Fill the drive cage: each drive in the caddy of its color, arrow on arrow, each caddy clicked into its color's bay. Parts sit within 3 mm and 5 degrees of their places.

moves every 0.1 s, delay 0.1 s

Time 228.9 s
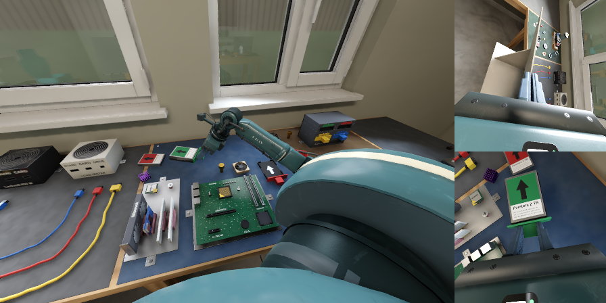C538 R475598368443581511519500598027e567582327 L364507175432565535497450587002e443520117 E458538

R520490484501510503500
R530488479501513503500
R536488477500514504500e543492477
R540489477500514504500e541495471
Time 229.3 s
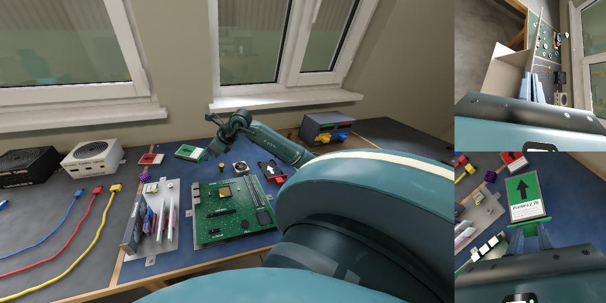C538 R485594361442579522535500594027e583580320 L364507175432565534497451587002e443520117 E458538

R543491480501513503500e536502464
R546493483502513503500e528512455
R549494487502513503500e520520448
R551495490501513502500e513523446
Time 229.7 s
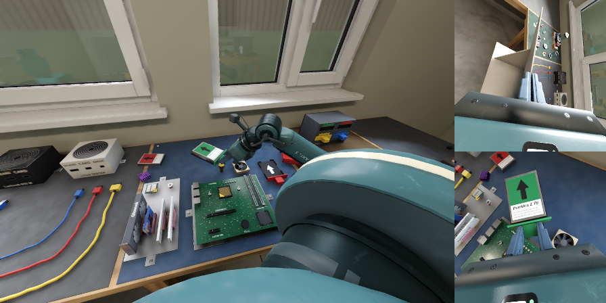C538 R504590352444575534553501585027e596584301 L364507175432565534497451587002e443520117 E458538

R551497493501512501500
R550499495502511502500
R551499497502511502500
R552499499501511501500
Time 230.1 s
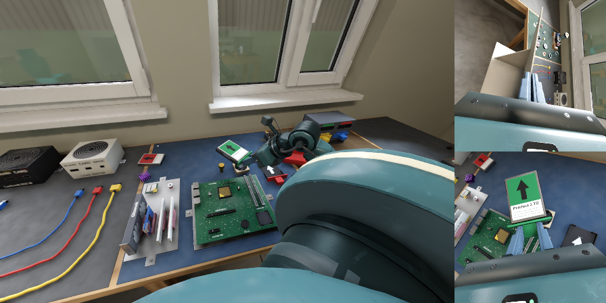C538 R526588349448573546567501574027e599592278 L364507175432565534497451587002e443520117 E458538

R552500502501510501500
R552501504502510502500
R552501505502509502500
R553501506502509502500
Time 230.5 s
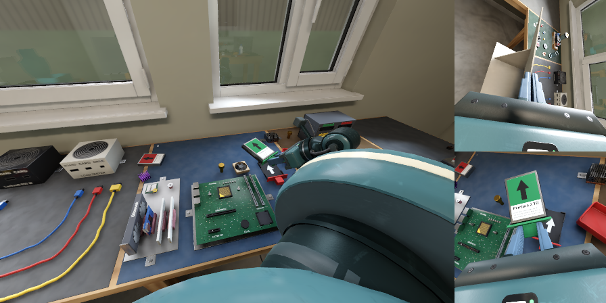C538 R548588350454570555577501563027e597594262 L364507175432565535497450587002e443520117 E458538

R552501507502509501500
R552501508502509501500
R552501510502509501500
R552502511502509501500
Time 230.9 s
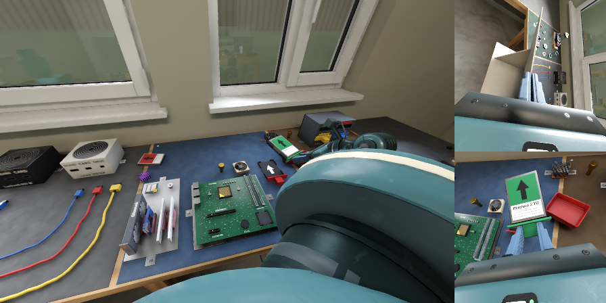C538 R572588353461568562585501553027e597594257 L364507175432565535497450587002e443520117 E458538

R551502512502509501500
R551502513503509501500
R550503513503509501500
R549503514502509501500
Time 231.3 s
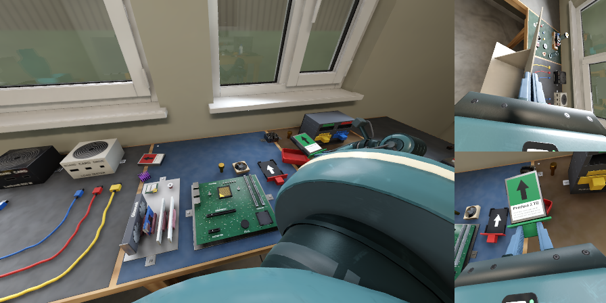C538 R594590359469566568591501541027e598592258 L364507175432565535497450587002e443520117 E458538

R547503514502508501500
R547503515503508500500
R546505515503509500500
R542505514503508500500
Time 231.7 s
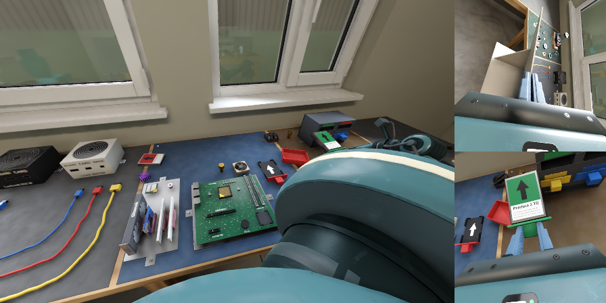C538 R615591365477564574596501529027e601590263 L364507175432565535497450587002e443520117 E458538

R533503511502506500500e502498513
R520502507502504500500
R509501504501502500500
hold
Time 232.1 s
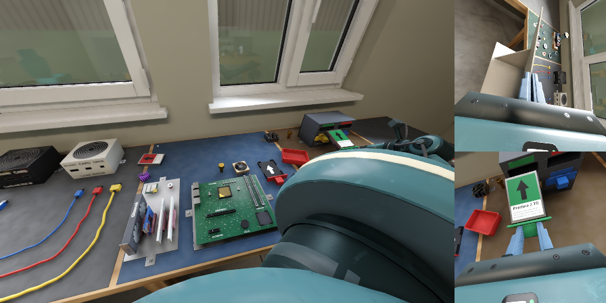C538 R628594369483562576598501521027e602589267 L364507175432565535497450587002e443520117 E458538

hold
R500499500501500500500
R500498500
R500493500500500500500
R500486501498499499500
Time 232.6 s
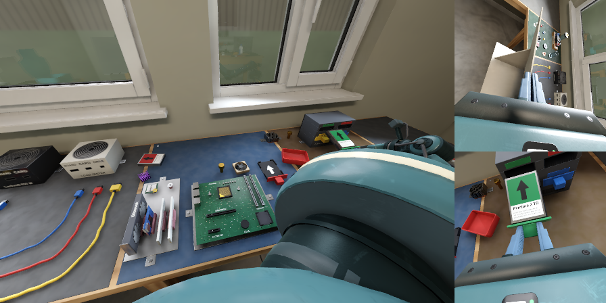C538 R628593369483562576598501521027e602588267 L364507175432565535497450587002e443520117 E458538

R501478504496497499500
R502474506493496499500
R503478507491495498500
R504486507491495497500
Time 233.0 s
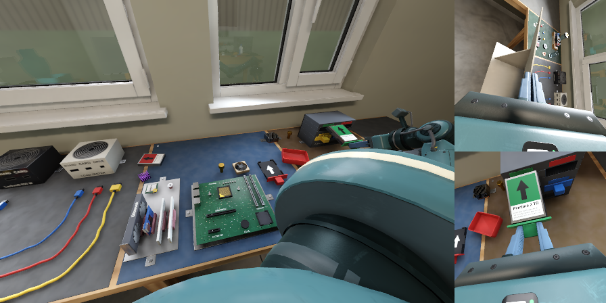C538 R629584371481570569597501526027e609578274 L364507175432565535497450587002e443520117 E458538

R504498507492495497500
R503507506492495497500
R502511504494496498500
R501509502497498499500
